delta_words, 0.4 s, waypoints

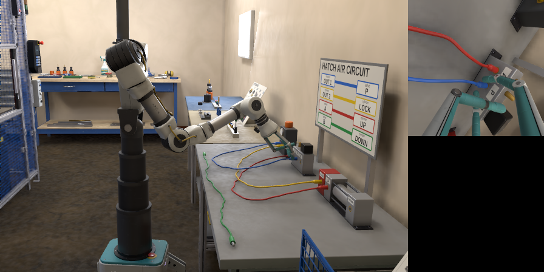R 384 491 1663, 60 80 4, 80 -60 6, 52, tips 0 53 154, 19 11 200, -19 11 200. Base. Camera 545, 0 23 97, 100 -1 0

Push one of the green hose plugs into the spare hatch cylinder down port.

R left 21 up 28 near 23 cw 1 close 1t500500499i501500501m500500500 B500500500
